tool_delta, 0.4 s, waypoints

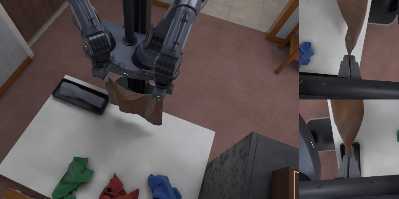R -154 803 530, 1 100 0, -37 0 -93, 2. L 82 803 438, 0 100 -1, 36 1 93, 2. Base. Camera 1940, 4 88 47, 100 -5 0

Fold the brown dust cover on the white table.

R503474508500500500498 L489527509499501500498 B500500500
